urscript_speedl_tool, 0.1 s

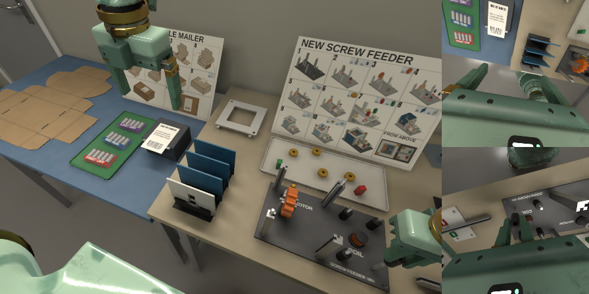R 326 430 98, 0 100 -1, -92 0 38, 19. L -138 250 344, 0 100 0, 92 0 -39, 110. Base. Camera 1384, 0 76 65, 100 0 0

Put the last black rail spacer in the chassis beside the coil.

speedl(in_tool([0.000, 0.001, 0.015, 0.00, 0.00, 0.00]), a=5) # right
rq_move(255) # right
speedl(in_tool([0.000, 0.000, 0.000, 0.00, 0.00, 0.00]), a=5) # left
rq_move(0) # left
set_base([0.000, 0.000, 0.00])
